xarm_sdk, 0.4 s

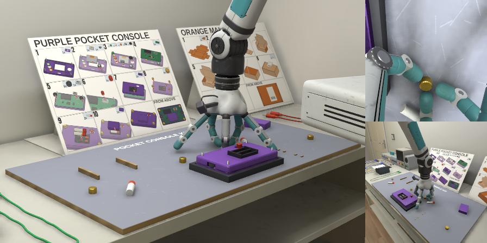R 523 142 15, -1 0 -100, 86 -52 0, 25, tips 0 -21 133, 112 -36 130, 12 16 133, -12 17 132, -113 -36 129. Base. Camera -617 859 424, 86 -45 -25, -46 -89 2
arm.set_servo_cartesian([522.9, 141.7, 14.9, -179.7, 0.1, 59.0])
arm.set_gripper_position(134)
arm.move_thumb(0.0, -20.6, 132.5)
arm.move_index(112.1, -36.3, 129.6)
arm.move_middle(11.8, 16.3, 132.8)
arm.move_ring(-12.0, 16.6, 132.3)
arm.move_little(-112.7, -36.5, 129.2)
base.move(0.0, 0.0, 0.0)

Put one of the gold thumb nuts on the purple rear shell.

arm.set_servo_cartesian([522.8, 140.9, 11.6, -179.8, 0.0, 59.0])
arm.set_gripper_position(135)
arm.move_thumb(0.0, -19.6, 132.5)
arm.move_index(112.4, -36.3, 129.4)
arm.move_middle(12.1, 16.5, 133.0)
arm.move_ring(-12.3, 16.8, 132.5)
arm.move_little(-113.3, -36.3, 128.6)
base.move(-0.1, 0.1, 0.0)
